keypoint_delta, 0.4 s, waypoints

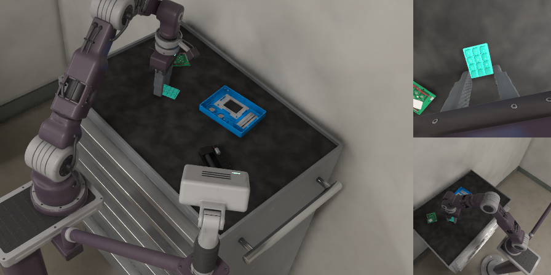R -37 1041 1104, -8 100 3, -35 0 -94, 39. Camera 1061, 6 75 66, 100 -9 0

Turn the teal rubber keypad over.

R528493484447485528436485543
